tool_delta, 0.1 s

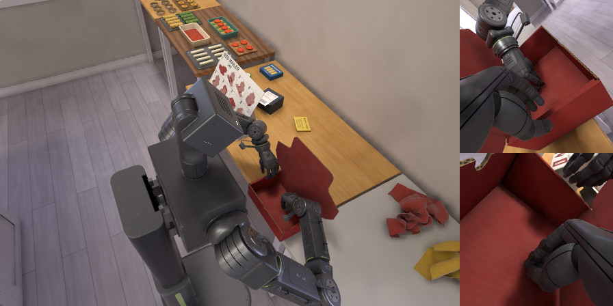R 244 1051 581, -3 100 8, -31 -8 95, 0, tips 12 33 102, 18 39 104, 3 38 103, -10 42 102, -23 44 92. L 163 962 691, 3 100 -5, -51 6 86, 20, tips 13 -23 104, 18 -56 106, 4 -56 106, -11 -55 102, -24 -57 92. Base. Camera 1884, 1 77 64, 100 -1 0

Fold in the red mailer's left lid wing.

R497497509500499500501t506535479i497482490m501493496r500501500l500500500 L494532475504509485491t499495500i500506500m500506500r500505500l500506500 B500500500
